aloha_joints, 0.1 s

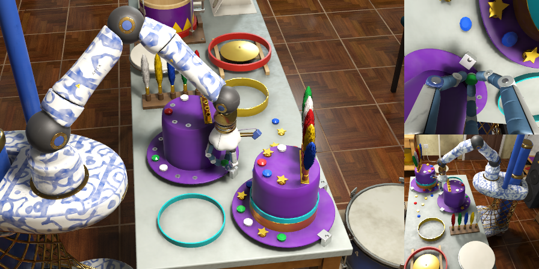R joints -52 45 -40 103 47 50 95, 486 207 68, -3 11 -99, -31 -94 -10, 19, tips 0 -18 146, 15 9 146, -15 8 146. Torso joints 498. Base. Camera 684 -1092 1260, -15 76 -64, 98 18 -2
[-0.908, 0.785, -0.703, 1.790, 0.817, 0.876, 1.664, 0.14, 0.000, -0.018, 0.146, 0.015, 0.009, 0.146, -0.015, 0.008, 0.146, 0.498, 0.000, 0.000, 0.000]

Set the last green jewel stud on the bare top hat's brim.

[-0.940, 0.678, -0.748, 1.978, 0.844, 0.824, 1.720, 0.03, 0.000, -0.011, 0.142, 0.006, 0.003, 0.142, -0.005, 0.003, 0.141, 0.498, 0.000, 0.000, 0.000]
